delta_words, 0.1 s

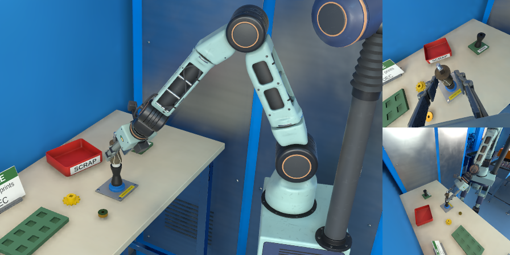R -192 871 1381, -43 75 51, 77 0 64, 51. Base. Camera 1865, 2 49 87, 100 -4 0

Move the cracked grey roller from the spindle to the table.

R left 4 down 1 away 3 tipaway 0 B500500500
